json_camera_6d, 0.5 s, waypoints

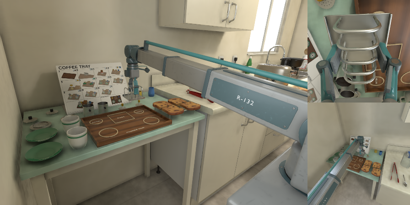R -122 -69 1026, -1 94 33, 51 29 -81, 60. Base. Camera 398, 1 -95 -33
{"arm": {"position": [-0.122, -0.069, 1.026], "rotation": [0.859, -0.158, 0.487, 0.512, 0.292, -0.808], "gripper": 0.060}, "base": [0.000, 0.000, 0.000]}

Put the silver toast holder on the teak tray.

{"arm": {"position": [-0.121, -0.069, 1.027], "rotation": [0.859, -0.154, 0.489, 0.512, 0.286, -0.810], "gripper": 0.048}, "base": [0.001, 0.070, 0.002]}
